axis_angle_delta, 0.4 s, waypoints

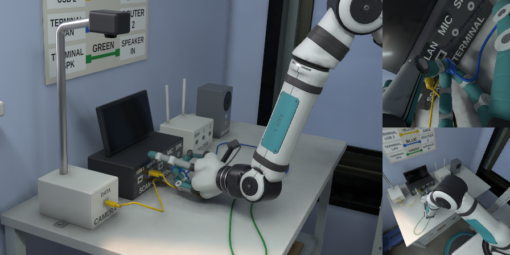R 696 148 900, 95 -25 -18, -9 33 -94, 4, tips 0 -9 145, 89 -29 145, 8 13 147, -4 4 143, -89 -29 146. Camera 127 1145 1376, 45 -84 -30, -87 -49 5

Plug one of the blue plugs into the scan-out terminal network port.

position: 1.4 0.1 0.1; rotation: 0.07 0.45 0.89 3.1; gripper: 0.0; thumb: 0.0 0.8 -0.5; index: 0.0 0.0 0.0; middle: -0.7 -1.1 -0.7; ring: 0.3 -0.2 -0.2; little: 0.0 0.0 -0.1
